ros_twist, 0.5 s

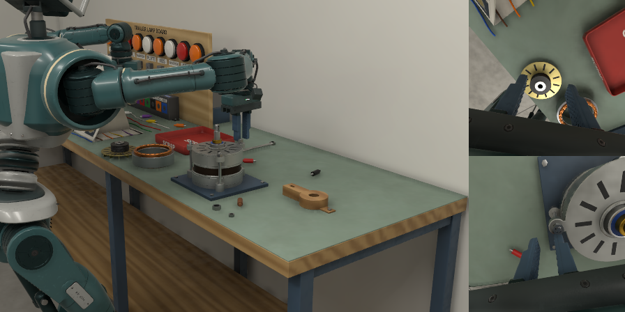R 518 -172 969, 1 0 -100, -99 -11 -1, 22. L 380 275 1018, 2 0 -100, 71 -71 1, 56. Base. Camera -466 -1493 1412, 56 77 -29, 81 -59 0

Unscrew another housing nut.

right_twist: {linear: {x: -0.024, y: -0.033, z: 0.002}, angular: {x: 0.00, y: 0.00, z: 0.00}}
right_gripper: {position: 0.022}
left_twist: {linear: {x: 0.000, y: 0.000, z: 0.000}, angular: {x: 0.00, y: 0.00, z: 0.00}}
left_gripper: {position: 0.056}
cmd_vel: {linear: {x: 0.000, y: 0.000}, angular: {z: 0.000}}
